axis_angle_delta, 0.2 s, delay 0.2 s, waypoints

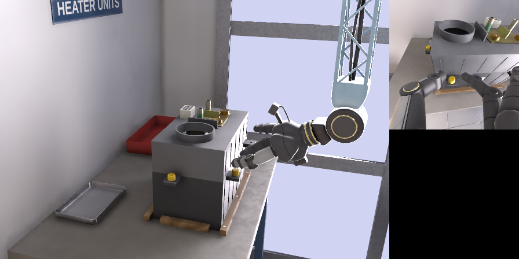R 710 -22 209, 69 -51 -51, -57 -82 5, 34, tips 0 -30 176, 30 125 157, 0 27 178, -30 125 157. Base. Camera 992 924 651, -15 -92 -35, -99 15 2

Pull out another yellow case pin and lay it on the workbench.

position: 0.4 0.3 -0.4; rotation: -0.40 -0.91 0.06 0.8; gripper: 3.5; thumb: 0.0 -0.1 0.0; index: 0.0 0.1 0.0; middle: 0.0 0.1 0.0; ring: 0.0 0.0 0.0
base: 0.0 0.0 0.0
